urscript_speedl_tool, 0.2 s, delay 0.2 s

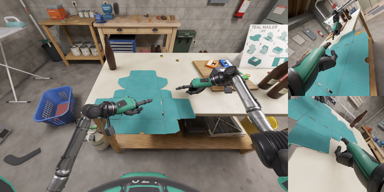R 289 480 441, -14 99 4, -94 -15 32, 0, tips 32 83 87, 26 144 96, 6 40 64, -10 38 59, -21 37 55. L -39 458 299, 32 92 21, -77 39 -51, 0, tips 32 -83 88, 27 -144 97, 5 -40 64, -9 -37 59, -21 -37 55. Base. Head 0 45. Camera 1385, 0 74 67, 100 0 0

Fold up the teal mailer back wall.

speedl(in_tool([0.000, 0.000, 0.000, 0.00, 0.00, 0.00]), a=5) # right
rq_move(255) # right
set_thumb([0.000, 0.000, 0.000]) # right
set_index([0.000, 0.000, 0.000]) # right
set_middle([0.000, 0.000, 0.000]) # right
set_ring([0.000, 0.000, 0.000]) # right
set_little([0.000, 0.000, 0.000]) # right
speedl(in_tool([0.011, -0.010, 0.005, 0.03, 0.01, 0.03]), a=5) # left
rq_move(255) # left
set_thumb([0.000, 0.000, 0.000]) # left
set_index([0.000, 0.000, 0.000]) # left
set_middle([0.000, 0.000, 0.000]) # left
set_ring([0.000, 0.000, 0.000]) # left
set_little([0.000, 0.000, 0.000]) # left
set_base([0.000, 0.000, 0.00])
set_head([0.00, 0.00])
